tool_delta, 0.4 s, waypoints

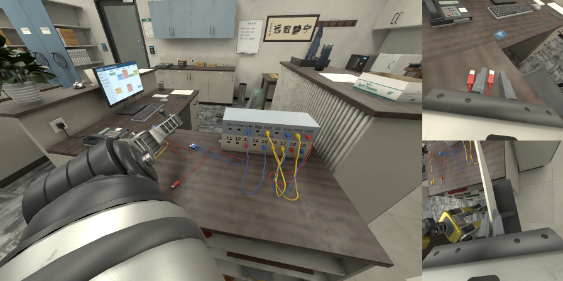R 523 174 -117, -30 82 50, 94 35 0, 4. L -286 449 762, -51 59 63, 78 0 63, 27. Base. Head 55 35. Camera 502, 0 57 82, 100 0 0

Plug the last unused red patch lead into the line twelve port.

R500499499501500500496 L469502520500501500498 B500500500
